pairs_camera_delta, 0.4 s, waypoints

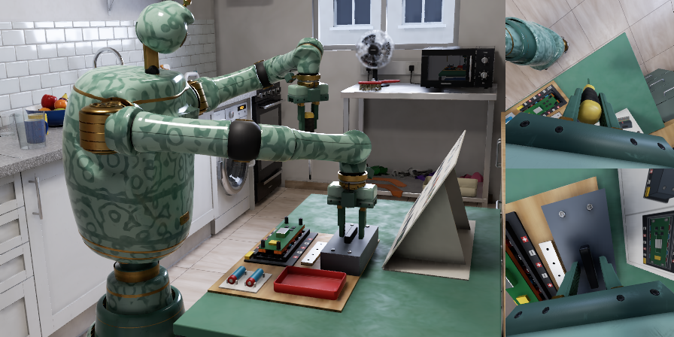R 242 156 1432, 3 97 24, 92 7 -38, 36. L 163 -127 1731, 2 96 29, 92 -13 37, 29. Base. Camera 568, -3 -97 -24

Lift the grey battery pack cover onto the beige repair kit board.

R: position x=-4 y=-17 z=-2 rotation rx=+0.0 ry=+0.0 rz=-0.1 | L: position x=+0 y=+0 z=+0 grip=-10 | base forward=+0 left=+0 turn_left=+0.0
